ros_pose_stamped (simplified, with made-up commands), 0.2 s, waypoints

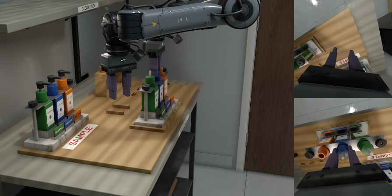R 237 -27 185, 1 0 -100, -1 100 0, 32. L 262 273 201, 0 0 -100, 62 79 0, 37. Base. Camera -142 1289 580, 28 -90 -34, -95 -30 0
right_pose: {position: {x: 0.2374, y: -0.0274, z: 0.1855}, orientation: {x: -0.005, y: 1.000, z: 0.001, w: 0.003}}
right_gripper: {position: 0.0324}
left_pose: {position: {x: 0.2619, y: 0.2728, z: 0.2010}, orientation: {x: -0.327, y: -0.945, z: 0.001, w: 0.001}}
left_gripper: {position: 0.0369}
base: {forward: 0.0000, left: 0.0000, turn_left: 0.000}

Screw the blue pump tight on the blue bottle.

right_pose: {position: {x: 0.2375, y: -0.0275, z: 0.1857}, orientation: {x: 0.224, y: 0.975, z: 0.000, w: -0.001}}
right_gripper: {position: 0.0245}
left_pose: {position: {x: 0.2621, y: 0.2728, z: 0.2010}, orientation: {x: -0.327, y: -0.945, z: 0.000, w: 0.001}}
base: {forward: -0.0001, left: 0.0000, turn_left: 0.000}
